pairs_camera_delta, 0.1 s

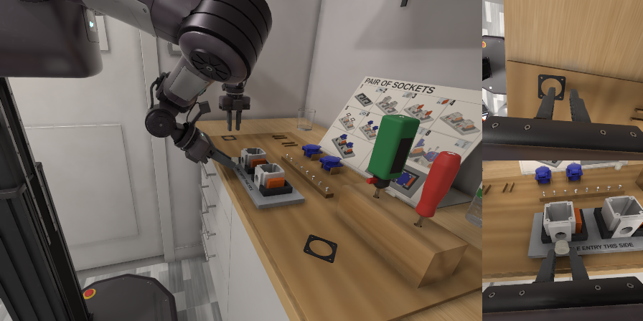R -34 4 659, 74 47 48, 31 40 -86, 22. L -29 -130 942, -5 91 41, 92 -12 36, 23. Base. Camera 317, 5 -91 -41

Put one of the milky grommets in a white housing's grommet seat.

R: position x=+0 y=+0 z=+2 rotation rx=+0.0 ry=+0.0 rz=+0.0 grip=-22 | L: position x=+0 y=+0 z=+0 rotation rx=+0.0 ry=+0.0 rz=+0.1 | base forward=+0 left=+0 turn_left=+0.0
